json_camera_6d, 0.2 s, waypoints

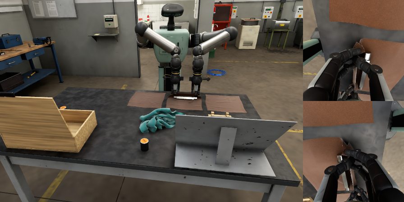R 182 -68 1474, 4 87 49, 18 -49 85, 0, tips 0 -5 144, 23 -10 139, 0 11 148, -23 -4 144. L 331 -59 1450, 3 87 50, -18 49 -85, 0, tips 0 5 144, 23 10 140, 0 -11 148, -23 2 143. Base. Camera 666, -3 -89 -46
{"right": {"position": [0.182, -0.068, 1.474], "rotation": [-0.983, -0.055, 0.177, 0.181, -0.490, 0.852], "gripper": 0.000, "thumb": [0.000, -0.005, 0.144], "index": [0.023, -0.010, 0.139], "middle": [0.000, 0.011, 0.148], "ring": [-0.023, -0.004, 0.144]}, "left": {"position": [0.331, -0.059, 1.450], "rotation": [0.983, 0.061, -0.171, -0.178, 0.493, -0.851], "gripper": 0.000, "thumb": [0.000, 0.005, 0.144], "index": [0.023, 0.010, 0.140], "middle": [0.000, -0.011, 0.148], "ring": [-0.023, 0.002, 0.143]}, "base": [0.000, 0.000, 0.000]}

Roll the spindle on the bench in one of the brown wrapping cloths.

{"right": {"position": [0.177, -0.068, 1.462], "rotation": [-0.983, -0.056, 0.177, 0.180, -0.518, 0.836], "gripper": 0.000, "thumb": [0.000, 0.021, 0.126], "index": [0.023, -0.010, 0.139], "middle": [0.000, -0.010, 0.139], "ring": [-0.023, -0.015, 0.138]}, "left": {"position": [0.330, -0.059, 1.437], "rotation": [0.983, 0.056, -0.174, -0.177, 0.517, -0.837], "gripper": 0.000, "thumb": [0.000, -0.020, 0.127], "index": [0.023, 0.010, 0.139], "middle": [0.000, 0.011, 0.139], "ring": [-0.023, 0.011, 0.139]}, "base": [0.000, 0.000, 0.000]}
